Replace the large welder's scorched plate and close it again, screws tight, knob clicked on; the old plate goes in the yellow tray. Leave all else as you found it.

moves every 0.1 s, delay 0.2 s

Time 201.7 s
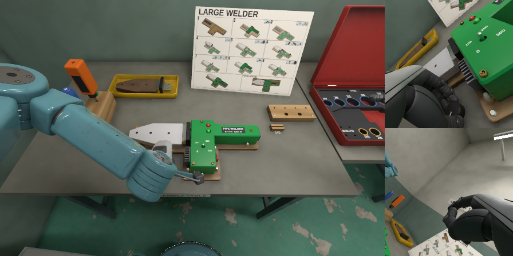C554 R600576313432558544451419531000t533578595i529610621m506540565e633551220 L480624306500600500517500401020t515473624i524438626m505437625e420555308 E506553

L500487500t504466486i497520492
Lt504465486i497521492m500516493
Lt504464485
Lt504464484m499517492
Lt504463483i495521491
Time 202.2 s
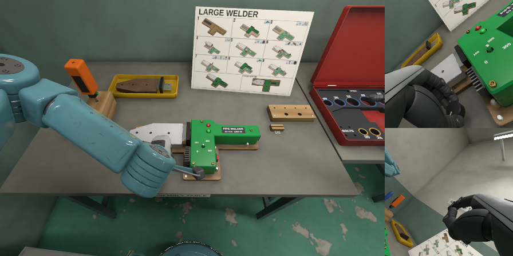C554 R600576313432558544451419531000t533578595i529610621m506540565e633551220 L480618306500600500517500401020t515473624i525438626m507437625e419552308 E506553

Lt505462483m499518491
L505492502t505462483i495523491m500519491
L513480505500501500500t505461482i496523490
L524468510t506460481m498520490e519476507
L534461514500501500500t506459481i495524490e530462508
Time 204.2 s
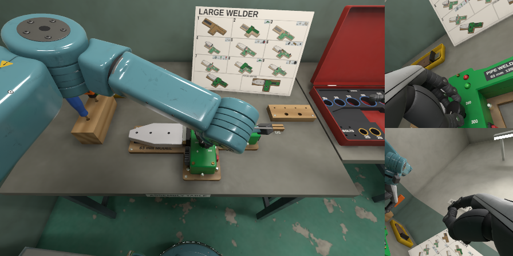C554 R600576313432558544451419531000t533578595i529610621m506540565e633550220 L506605316500600500546500411019t517472624i528440625m506437625e450538311 E506553

L500507500
L500507500
L500507500t506458479i492526487
L500507500
L500509500
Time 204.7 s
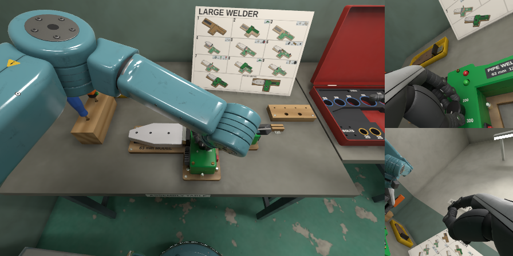C554 R600576313432558544451419531000t533578595i529610621m506540565e633551220 L506609317500600500547500412019t518472624i527439626m506437625e451539311 E506553

L500510500i495526488m499519490
L501510499
L500510499t501458479i496523490m500518491
hold
hold
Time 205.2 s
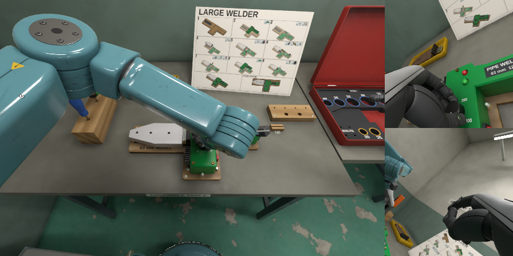C554 R600576313432558544451419531000t533578595i529610621m506540565e633551221 L506610317500600501547501412019t519473624i521438626m504439623e451540311 E506553

hold
L500504500t500477493i504514496m500509497
L500500500t499500500i499500500m500501500
L500500500t500501500i499499500m500499500
Lt500501500m500498500
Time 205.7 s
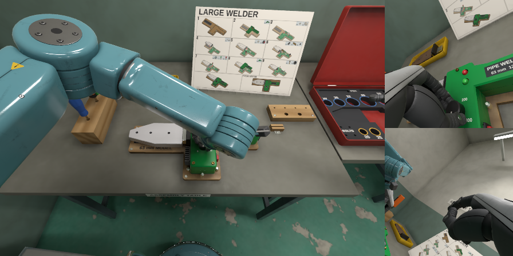C554 R600576313432558544451419531000t533578595i529610621m506540565e633551220 L506609317500600500547500412021t520473624i517436626m505439624e451540311 E506553

Lt500501500i499499500m500497500
Lt499502499i499498499m500497500
L500499501t497507499i502492499m501490501
L500497501t496512500i504487500m501484502
L499486500t496512500i504485500m501483501
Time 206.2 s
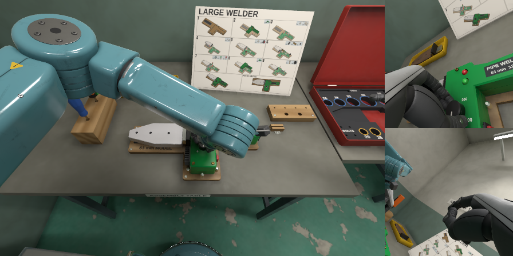C554 R600576313432558544451419531000t533578595i529610621m506540565e633551220 L506609317500600500547499412030t519478624i516432625m504434624e451540311 E506553

L497474500500503500500i505490500m501490501
L486469501500512501500i504495500m501495500e476474501
L472469502500521501500t499501500i503499500
L455475503500527500500
L444483504500529500500
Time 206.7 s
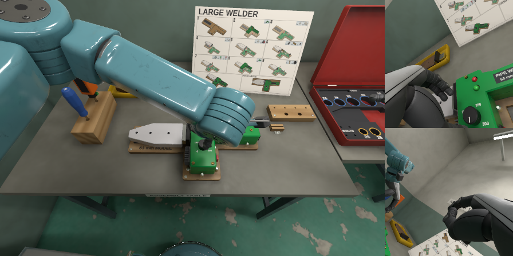C554 R600576313432558544451419531000t533578595i529610621m506540565e633550220 L500597317500600500532500405058t516490624i523417626m506417625e440530311 E506553

L439488504500528500500e407488473
L441489503499525500500e408493460
Re500503499 L449490503499519500500e424500455
L460491503500513500500
L478495502500507500500
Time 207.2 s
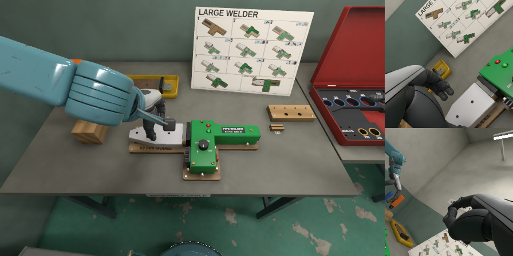C554 R600576313432558544451419531000t533578595i529610621m506540565e633551221 L470590319501600500485500401058t515489624i523417626m506417625e394525295 E506553

L492498501
L499500500500500501500
hold
hold
L518503499500504500500t500496500i501502500m500503500
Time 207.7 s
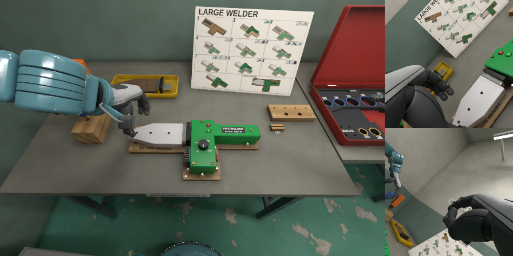C554 R600576313432558544451419531000t533578595i529610621m506540565e633551220 L464588319500600500478500402057t515489624i523417626m506417625e386526289 E506553

L538506498500509500500t500495500m500502500
L554507497500515500500t501483499i500507500m500507499e544495531
L563507496500520500500t500499500i500501500m500501500
L566509495500524500500t500489499i499507499m500507499
L563513495500525500500t499506501i500499500m500499501e547507522
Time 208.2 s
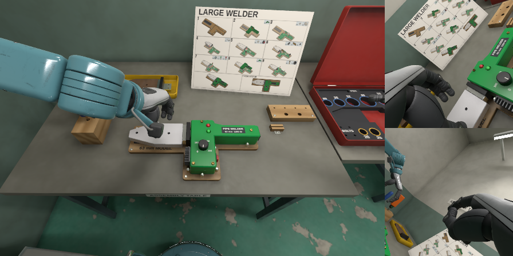C554 R600577313432558544451419531000t533578595i529610621m506540565e633551221 L485591318500600500458500409042t516479624i524422626m506422625e404525302 E506553

L546519496500521499500i500499500e535510514
L527524497500516499500
L511517499500509499500
hold
hold
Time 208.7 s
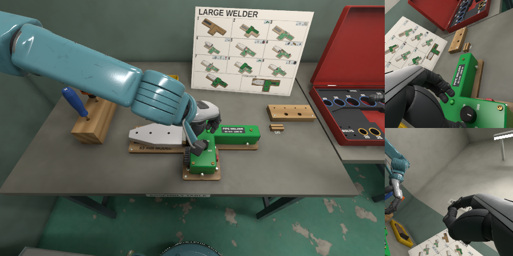C554 R600576313432558544451419531000t533578595i529610621m506540565e633551220 L507600316500600500431500428048t515484625i524421625m506421626e420530309 E506553

hold
L500508500t500496500i500503500m500503500
L500516500t500494500i500505500m500506500
L500518500i500505500
L500517500t500495500i500505500m500506500
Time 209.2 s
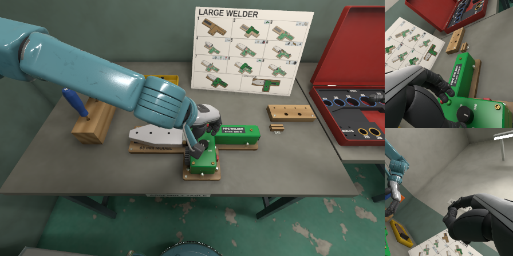C554 R600576313432558544451419531000t533578595i529610621m506540565e633551220 L507603316500600500431500428043t515482625i524424626m506424626e420533309 E506553

L500513500t500495500i500505500m500506500
L500509500t500495500i500505500m500506500
L500505500t500495500i500505500m500506500
Lt500494500i500505500m501506500
Lt500497500i500505500m501506500
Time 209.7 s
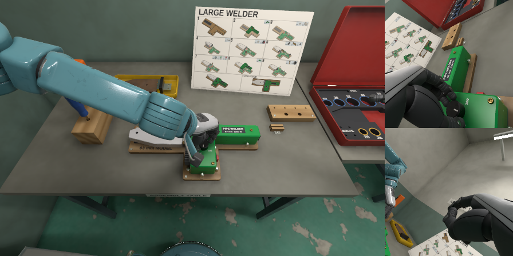C554 R600576313432558544451419531000t533578595i529610621m506540565e633551220 L507610316500600500431500428027t515475625i524432626m506433626e420538309 E506553

Lt500499499i500506500m500501499
Lt501492498i500503499m499504498
Lt502481495i499506498m499508497
Lt503473491i498509496m500512495
Lt502480494i498508497m500510496
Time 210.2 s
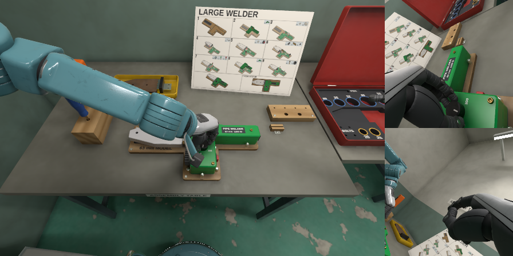C554 R600576313432558544451419531000t533578595i529610621m506540565e633551220 L507610316500600500431500428023t515473625i524435626m506435626e420538309 E506553

hold
hold
hold
L501500500500506500500
L501500500500512500500t501480494i499509498m500511496
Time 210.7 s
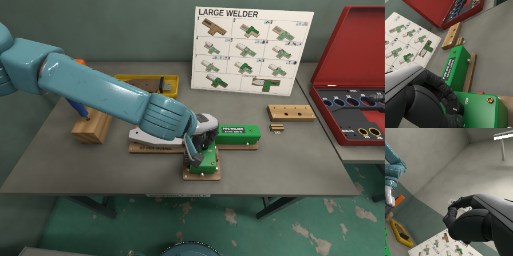C554 R600576313432558544451419531000t533578595i529610621m506540565e633551220 L506610316500600500431500428022t515472624i524435625m506435626e420538309 E506553

L500500501500514500500e495491498
L500500500500514500500
L500500500500514500500
L500500500500515499500t499477492i498511496m499511495
L500500500500515500500t498475491i498512496m499512495
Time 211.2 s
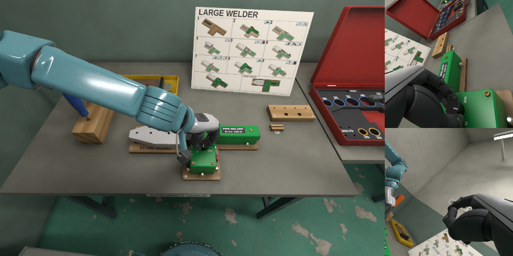C554 R600577313432558544451419531000t533578595i529610621m506540565e633551221 L507610317500600500415500447022t518472625i524435626m507436626e418534309 E506553

L500500499500514500500t497474491m499512495
L500500500500510500500i499513496
L500500500500507500500
L500500500500506500500
L500500500500505500500t495474490
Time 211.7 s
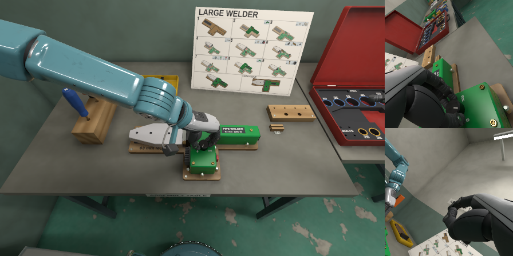C554 R600576313432558544451419531000t533578595i529610621m506540565e633551220 L507610317500600500406500466021t519471624i524435625m505436625e418530308 E506553

L500500500500505500500e504492500
L500500500500505500500
L500500499500505500500
L500500499500506500500
L500500500500506500500t495475491
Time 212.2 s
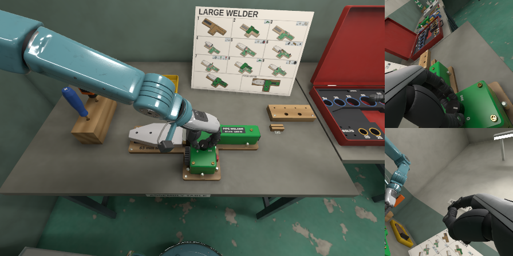C554 R600576313432558544451419531000t533578595i529610621m506540565e633551220 L506610316500600500403500474021t518471624i524435625m505436625e419527308 E506553

L500500500500505500500
L500500500500505500500
L500500500500505500500e500500500
Lt494475491
hold
